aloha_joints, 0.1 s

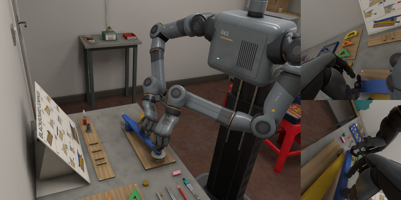R joints -1 74 -55 120 -10 -12 20, 421 -198 79, 48 -8 -88, 33 94 9, 13, tips 17 26 124, 25 68 124, 6 44 75, -13 40 67. L joints 19 4 -66 93 -18 -98 90, 438 -71 96, -1 0 -100, -92 -38 1, 15, tips 17 -24 124, 25 -67 125, 6 -44 75, -13 -40 67. Torso joints 754. Camera 1057 527 791, -59 -64 -49, -76 65 6
[0.338, 0.067, -1.150, 1.619, -0.314, -1.704, 1.577, 0.15, 0.017, -0.024, 0.124, 0.025, -0.067, 0.125, 0.006, -0.044, 0.075, -0.013, -0.040, 0.067, -0.011, 1.283, -0.955, 2.091, -0.173, -0.218, 0.344, 0.14, 0.017, 0.026, 0.124, 0.025, 0.068, 0.124, 0.006, 0.044, 0.075, -0.013, 0.040, 0.067, 0.754]

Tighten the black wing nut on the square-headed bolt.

[0.329, 0.046, -1.151, 1.556, -0.327, -1.684, 1.627, 0.15, 0.017, -0.025, 0.124, 0.026, -0.067, 0.125, 0.006, -0.044, 0.075, -0.013, -0.040, 0.067, -0.014, 1.263, -0.955, 2.065, -0.171, -0.203, 0.344, 0.14, 0.023, 0.026, 0.124, 0.025, 0.068, 0.125, 0.006, 0.044, 0.075, -0.013, 0.040, 0.067, 0.753]
